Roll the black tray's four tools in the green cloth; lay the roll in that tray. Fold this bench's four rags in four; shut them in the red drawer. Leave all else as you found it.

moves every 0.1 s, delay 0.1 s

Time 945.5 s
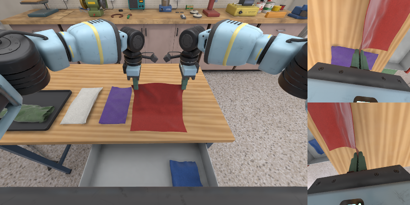C548 R535596355503600495500505600002e584533300 L480596358497600495500495400002e431532302 E500549

hold
hold
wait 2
R500500496501500500500 L500500496501500500500
R500500491503500500500 L500500491503500500500
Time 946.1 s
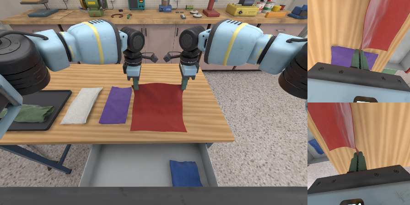C548 R535596355503600495500505600002e585533300 L480596357497600496500496400002e431531302 E500549

R500500487506500500500 L500500487505500500500
R499500484507500500500 L500500484506500500500
R499500483507500500500 L500500482507501500500
R500501482508500500500 L500501481507501500500
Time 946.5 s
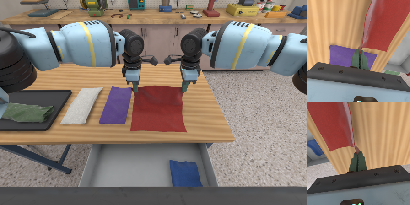C548 R535596348503600505500495600002e593531297 L480596351497600505499505400002e423528300 E500549

R500503483508500500500 L500503481507500500500e485488494
R500504483507500500500 L500504482507500500500
R500507483507500499500e511495494 L500507483508500500500
R500511483508500499500 L500511482508500500500
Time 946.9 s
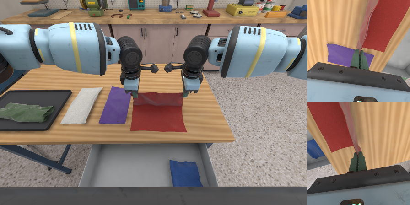C548 R535597342503599515500485599002e599529294 L480597344497599515499515401002e417523298 E500549

R500513483508500500500 L500513482508500500500
R500513483508500500500 L500514482508500500500
R500514484508500500500 L500513484508500499500
R499514486508500500500 L500513485507500500500
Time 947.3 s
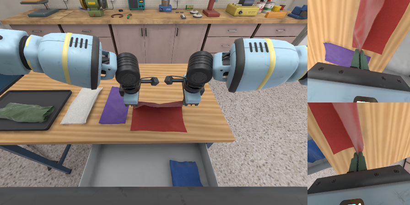C548 R535603334503596527500473596002e603530292 L480603336497596527499527404002e413523297 E500549

R499514487508500500500 L500514486507500500500
R500514487508500500500 L500515486507501500500
R500515488507500500500 L500514487507501500500e502501501
R500515489506500500500 L500515488506500500500
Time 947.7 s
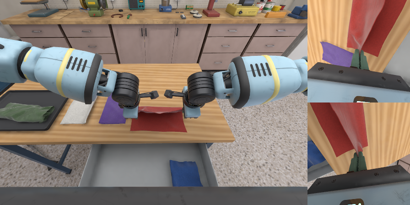C548 R535609328503593538500462593002e605533292 L480609330497593537499537407002e414524297 E500549

R500515490505500500500 L501514490505500500500
R500514491505500500500 L500514491504500500500
R500513493504500500500 L500513492504500500500
R500513493503500499500e497506503 L499514493504500500500
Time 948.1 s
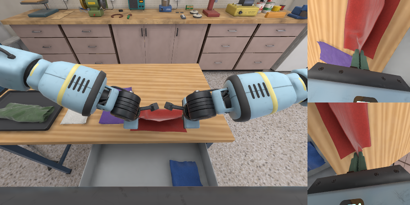C548 R535615324503589545500455589002e605538292 L480615326497590544499544410002e415528299 E500549

R500512494503500499500e496505503 L500512494
R500509494502500500511 L500509494501500500511
R500505493499500500500 L500505493499500500500
R500503492496500500520 L500503491496500500515
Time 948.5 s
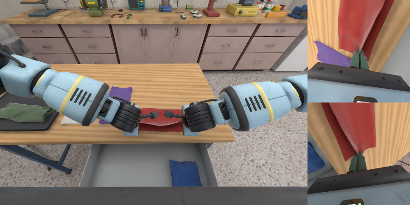C548 R535620321503588547500453588010e604540293 L480620323497588547499547412013e416531299 E500549

R499501490492500500500 L500500490493500500500
R500500488489500500500 L500500488489500500500
R500499485487500500500 L500499485487500500500
R500499482486500501500 L500498483486499500500
